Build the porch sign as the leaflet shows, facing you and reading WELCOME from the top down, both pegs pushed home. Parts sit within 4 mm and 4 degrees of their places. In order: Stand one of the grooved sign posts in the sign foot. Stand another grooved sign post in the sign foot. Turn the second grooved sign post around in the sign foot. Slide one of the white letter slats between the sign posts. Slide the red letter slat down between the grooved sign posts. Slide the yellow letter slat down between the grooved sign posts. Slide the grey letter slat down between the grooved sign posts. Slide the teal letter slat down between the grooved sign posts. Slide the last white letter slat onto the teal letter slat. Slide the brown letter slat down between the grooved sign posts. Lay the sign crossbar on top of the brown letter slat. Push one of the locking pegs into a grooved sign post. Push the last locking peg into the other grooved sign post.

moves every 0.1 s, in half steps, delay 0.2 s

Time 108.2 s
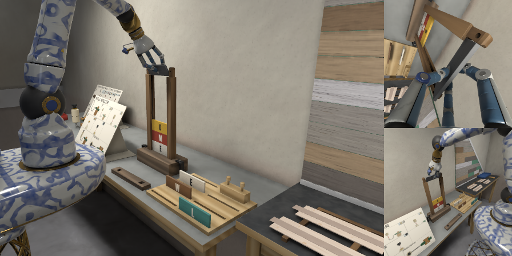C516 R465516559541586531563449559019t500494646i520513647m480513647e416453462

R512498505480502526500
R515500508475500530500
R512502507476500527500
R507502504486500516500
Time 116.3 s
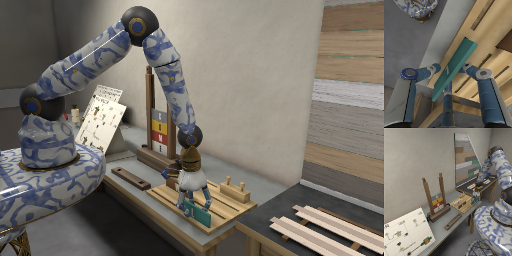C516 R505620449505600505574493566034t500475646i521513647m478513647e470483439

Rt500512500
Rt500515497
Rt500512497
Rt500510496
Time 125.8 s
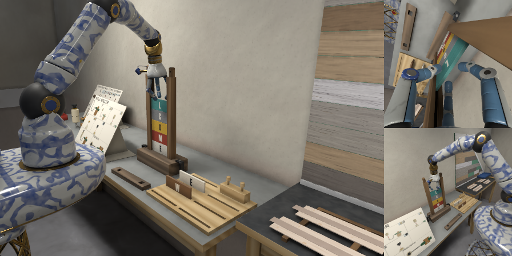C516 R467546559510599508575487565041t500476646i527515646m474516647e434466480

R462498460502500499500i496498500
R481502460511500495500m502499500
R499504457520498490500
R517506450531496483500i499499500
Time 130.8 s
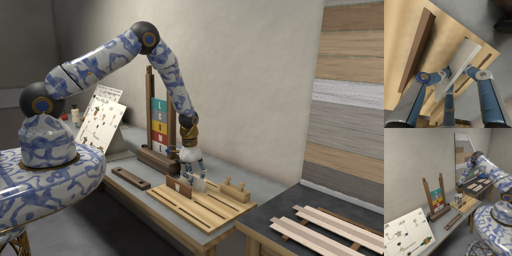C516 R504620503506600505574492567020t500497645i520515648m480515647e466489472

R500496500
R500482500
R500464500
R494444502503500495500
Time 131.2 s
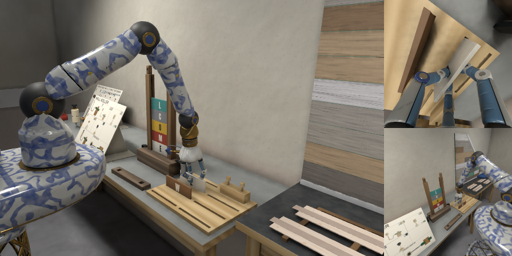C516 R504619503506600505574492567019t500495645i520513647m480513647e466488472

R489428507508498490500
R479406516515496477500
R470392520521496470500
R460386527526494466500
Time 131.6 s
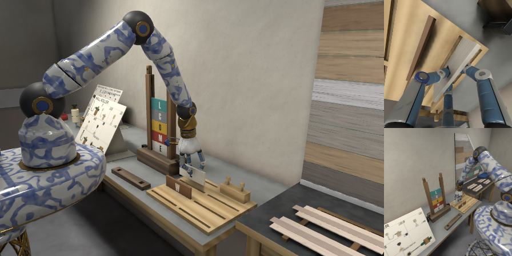C516 R503606504511599509573486567019t500495645i520513647m480513647e457476468

R456386530528492466500
R455390533528492466500
R452392536529492469500
R448394539527492476500
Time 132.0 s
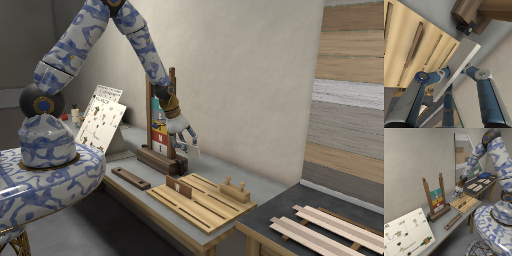C516 R497586509532591526564459565019t500495645i520513647m480513646e440462464

R446396539524490481500
R444398544520492488500
R441400549515494494500
R440404554511496501500
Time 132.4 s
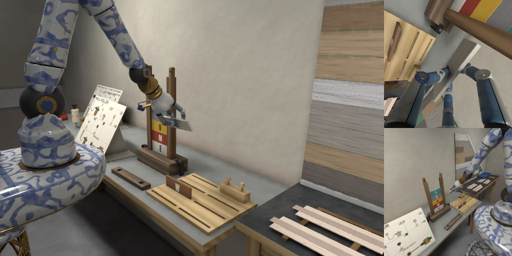C516 R485560518546576546549435557019t500495645i520513647m480513646e415450452

R439406558506498507500
R438408562499500511500e460498467
R439408566495504512500
R442408569492508508500
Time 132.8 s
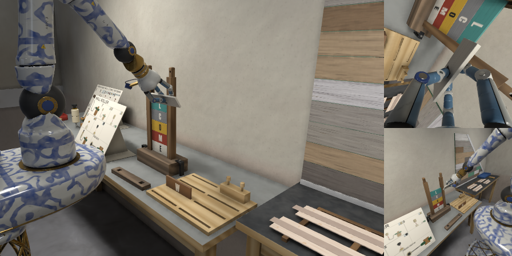C516 R472539529545573552549432554019t500495645i520513647m480512646e402449443

R448410570491510505500
R459418571492512500500
R470430566493512496500
R487456553495508495500
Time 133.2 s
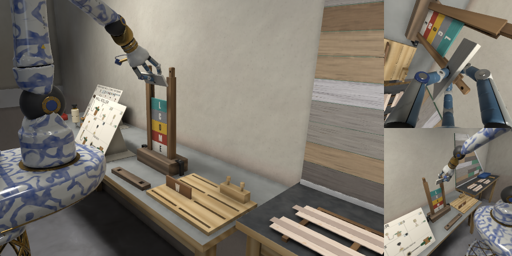C516 R461520543544578545556437554019t500495645i520513647m480512646e401449445

R502478537497504497500
R507492519
R504496507
hold
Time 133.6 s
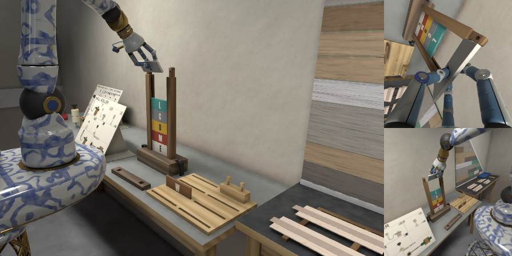C516 R458512552549578539557438554019t500495645i520513647m480512646e405449451

hold
R500500500
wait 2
R511506510505498495500
R524512520508496490500
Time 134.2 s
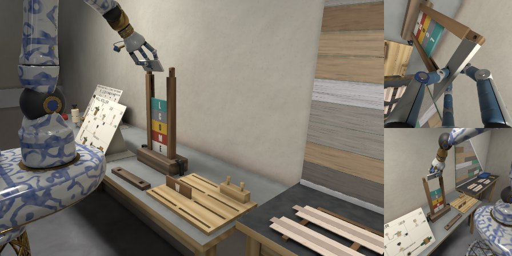C516 R459512553549578539557437553019t500495645i520513647m480512646e406450451

R527514522
R522512519500498500500
R518510512497500503500
R514510505497500503500
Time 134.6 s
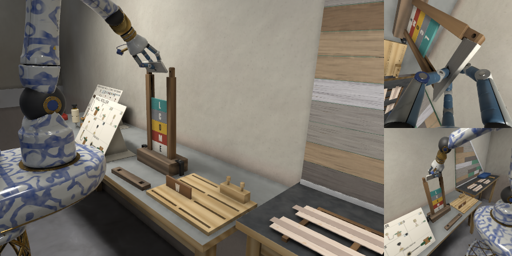C516 R463514557551574543553433552019t500495645i520513647m480512646e408450455

R507508502497500505500
R502508501495500505500
R499504504494500508500
R498500507494500508500
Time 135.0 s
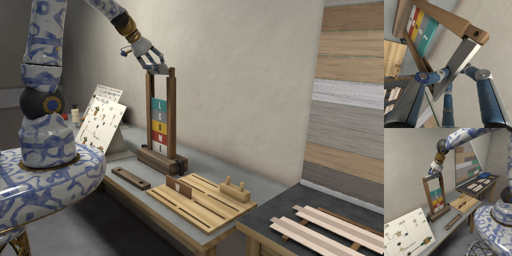C516 R465516558549577540555437554019t500495645i520513647m480512646e411451457

R501502504497502511500
R504502501496502516500
R511500501489500522500
R512498505480500526500
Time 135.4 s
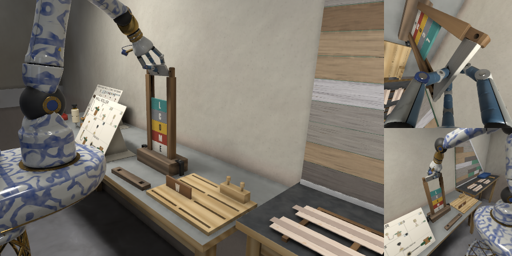C516 R465517559545581538559442556019t500495645i520513647m480512646e413452459

R513500509475500530500
R510500508476500527500
R507502504486500516500
hold
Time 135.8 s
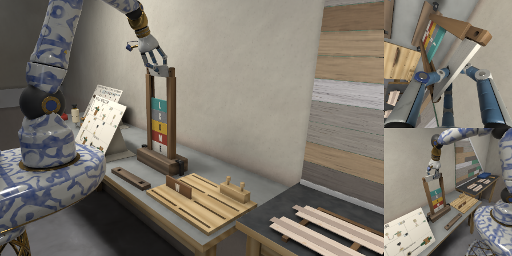C516 R467517560527593525569464563019t500494645i520513647m480512646e423457469

hold
R500498500500500500500
hold
hold
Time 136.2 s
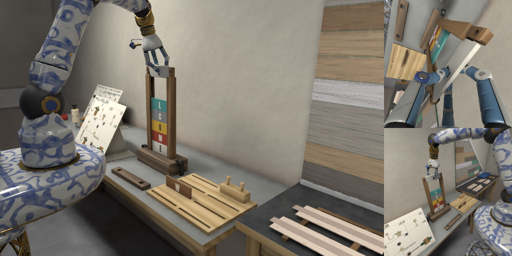C516 R467517560522595521570470564019t500494645i520513647m480512646e424458471

hold
R502510501495500505500
R505522503492500510500
R507536504488500516500
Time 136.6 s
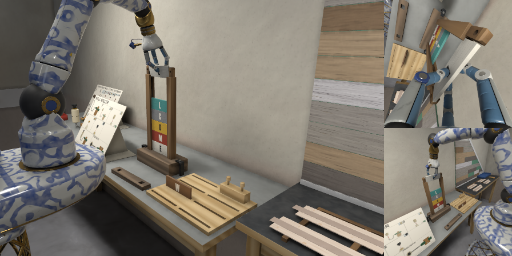C516 R467518560521596520571471565019t500495645i520513647m480512646e425458472

R507550504486500516500t500505497i500497498m501498500
R505564505489500513500t500507496i500496498m502497501
R502572501t500509495i500494497m502496500
R500570500499500502500t500511495i499492498m502493500
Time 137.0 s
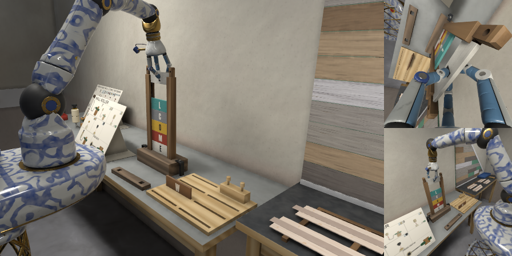C516 R468528561511599511573485567020t500494645i520514647m480514647e431464478

R499560498t500512494i499490498m502491498
R500544500t500514493i498487498m502489496
R500528500
R499514498
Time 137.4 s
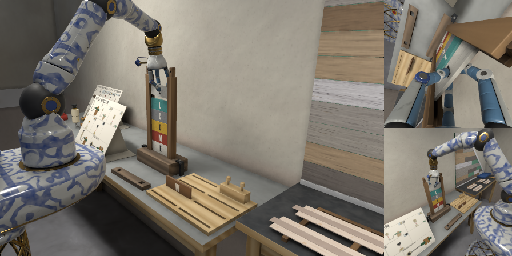C516 R468541561510599510573486567020t500495645i520513646m480513648e433465480

Rt500505496i499497499m500497499
R500504500t500506494i498495499m499495499
Rt500507494i497493499m499492500
Rt500509494i497490498m499490499
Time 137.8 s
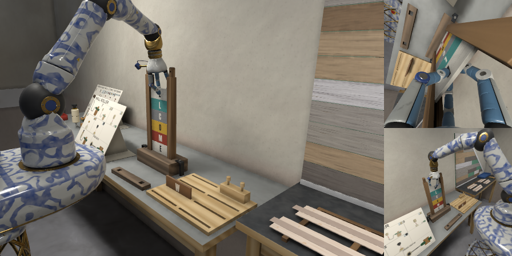C516 R468542561510599511573486567020t500495644i520514647m480514647e433465480

Rt500508496i497491498m501491499
Rt500504498i499496499m500496499
R502500501t500499500i501501500m500501500
R503500503i502501500m499501500
R505498503t500498500i502501500m498501500
R502484501t500498500i503501500m497501500
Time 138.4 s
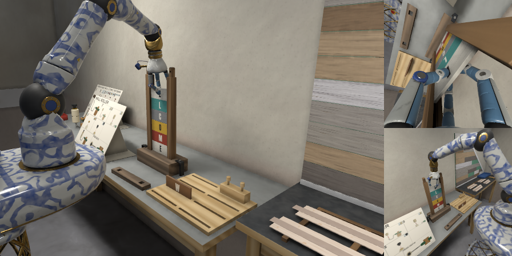C516 R468542561510599510573486567022t500493644i520515647m480514647e433466480

R500466500t500495500i504502500m496502500
R498456499t500485501i504501499m496502499
R495458495t500486502i502499500m498500500
R483470484i499498500m500498500
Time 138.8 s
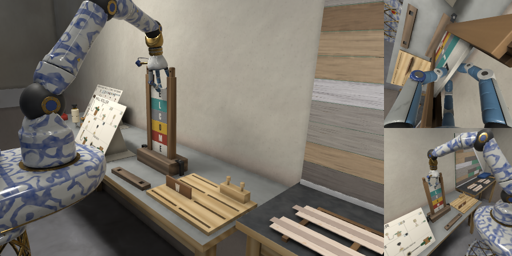C516 R468537561510599511573486567032t500486645i524516647m476516647e432465480

R467482471t500496501i497497500m502497500
R459492463m503497500
R459498461502500499500m503498500
R474506459509500495500
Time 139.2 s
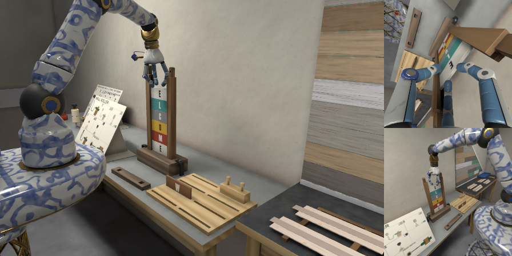C516 R463532556510599511573485567036t500476646i523513647m477514647e428460474

R495514458520500490500
R514522453531498483500
R527530447539498477500
R538540440542500470500
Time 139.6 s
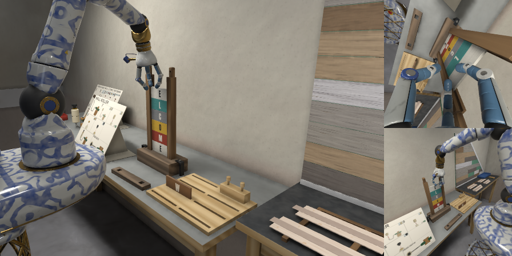C516 R461535548517596524571471564034t500475646i522513647m478513647e419453461

R545548436541500466500
R552560432534502466500
R559572426527504468500
R556582423510504477500
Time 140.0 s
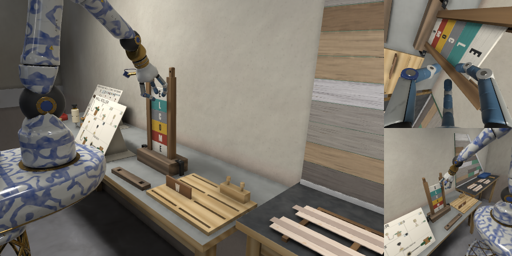C516 R469543538533581548563443553034t500475646i522513647m478513647e410450451

R551586422495504489500
R546590423480506501500
R542594425470506512500
R536596426466506521500
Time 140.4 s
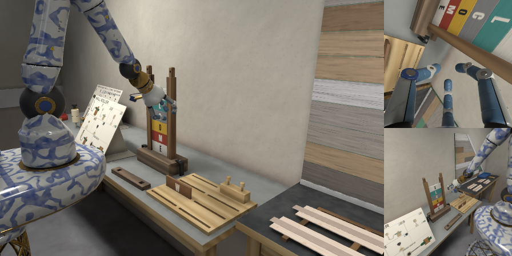C516 R481563520544576548557435550034t500475646i522513647m478513647e419452454

R534598425464504528500
R532598427464502535500
R529600430464502537500e601552514
R525596437468502534500e597558513
